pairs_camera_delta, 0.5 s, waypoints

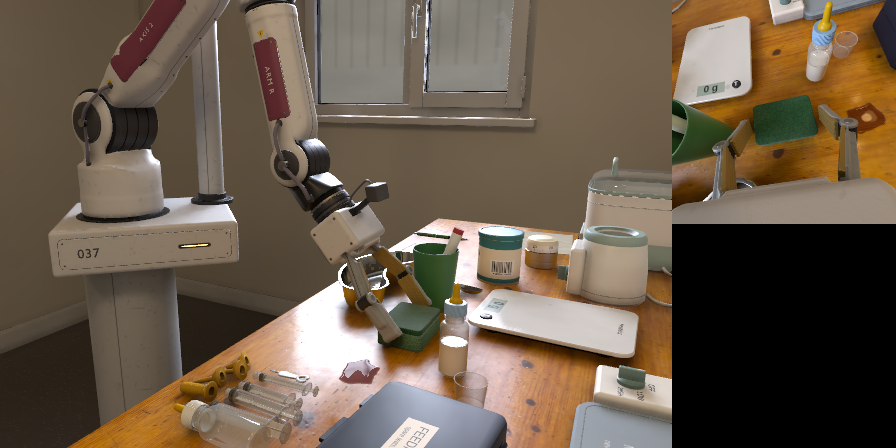R 103 133 766, 56 82 -13, -48 20 -85, 111. Camera 333, 0 -97 -23

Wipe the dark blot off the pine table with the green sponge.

position x=+0 y=+0 z=+0 grip=-28
